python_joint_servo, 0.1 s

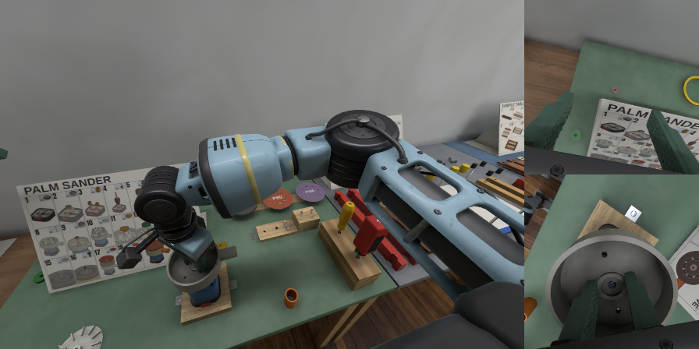R joints 120 2 -102 92 99 -79 132, 419 62 159, 0 -1 -100, 70 72 -1, 29. L joints 137 55 -102 70 -88 71 15, 653 464 369, 56 0 -83, 0 -100 0, 78. Torso joints 455. Base. Head -16 36. Camera 168 -24 566, 77 -22 -59, -28 -96 0
right.servo_j([2.098, 0.043, -1.774, 1.608, 1.733, -1.382, 2.305])
right.gripper.move(0.029)
left.servo_j([2.383, 0.965, -1.776, 1.222, -1.540, 1.240, 0.260])
left.gripper.move(0.078)
torso.move(0.455)
base.move(0.000, 0.000, 0.000)
head.move(-0.280, 0.637)

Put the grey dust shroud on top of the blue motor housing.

right.servo_j([2.092, 0.041, -1.778, 1.610, 1.727, -1.377, 2.309])
right.gripper.move(0.016)
